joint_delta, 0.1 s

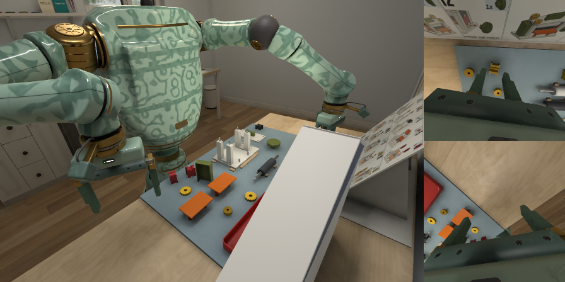R joints 68 75 -70 128 -134 106 -132, 366 -327 161, 0 1 -100, -50 -86 -1, 110. L joints 102 -14 136 64 -100 -62 -33, 579 313 60, 1 0 -100, -18 -98 0, 36. Torso joints 328. Base. Camera 712 -423 450, -61 63 -49, 74 67 -7

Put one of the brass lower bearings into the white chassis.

R500499500500500500500500 L468509494464499501521500 B500500500
